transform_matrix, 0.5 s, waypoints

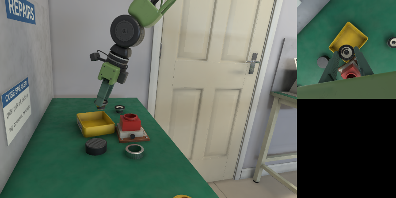R 994 91 95, 33 3 -94, 10 -100 0, 42. Camera 712 664 302, 20 -94 -28, -97 -23 8
matrix: 0.938 0.097 0.334 0.994 0.091 -0.995 0.033 0.091 0.335 -0.001 -0.942 0.095; gripper: 0.042

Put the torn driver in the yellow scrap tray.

matrix: 0.935 0.097 0.341 1.019 0.091 -0.995 0.034 0.091 0.343 0.000 -0.939 0.068; gripper: 0.036
